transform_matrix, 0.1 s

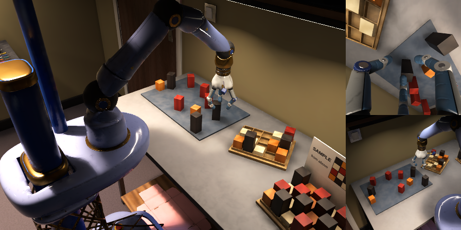R 564 -63 127, 0 0 -100, -32 95 0, 55, tips 0 -35 146, 31 18 146, -31 18 146. Base. Camera -239 -808 817, 49 67 -57, 80 -60 -2
matrix: -0.949 -0.317 0.002 0.564 -0.317 0.949 -0.003 -0.063 -0.001 -0.004 -1.000 0.127; gripper: 0.055; thumb: 0.000 -0.035 0.146; index: 0.031 0.018 0.146; middle: -0.031 0.018 0.146
base: 0.000 0.000 0.000

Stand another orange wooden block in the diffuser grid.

matrix: -0.959 -0.283 0.001 0.554 -0.283 0.959 0.002 -0.010 -0.002 0.002 -1.000 0.135; thumb: 0.000 -0.036 0.146; index: 0.032 0.018 0.146
